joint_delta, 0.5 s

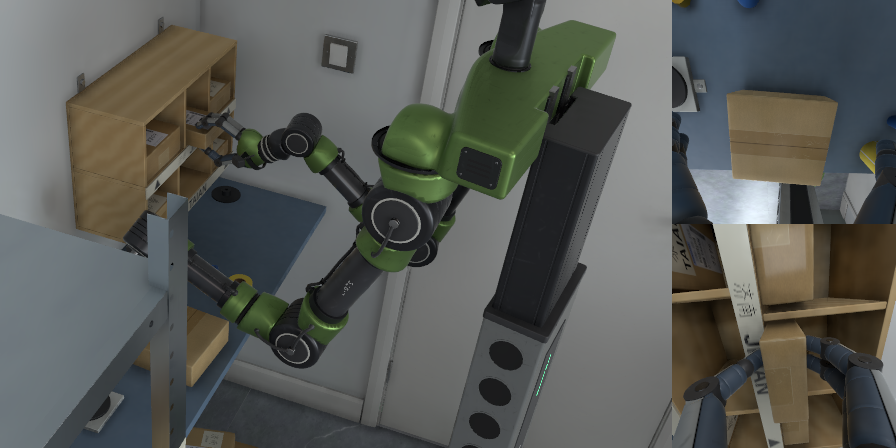R joints -17 12 120 -4 -79 4, 682 -55 359, 98 21 4, -4 -1 100, 38, tips 0 -27 144, 12 28 146, -12 28 146. L joints 7 18 96 40 -105 101, 582 220 110, 7 4 -100, 11 -99 -4, 126, tips 0 102 128, 12 -103 128, -12 -101 129. Torso joints 640. Base. Camera -300 1294 1320, 35 -74 -57, -86 -49 11

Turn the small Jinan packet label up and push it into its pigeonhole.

R511460609510339490519t500490501i500509500m500509500 L500500499500500500500t500500499i500500500m500498499 B500500500
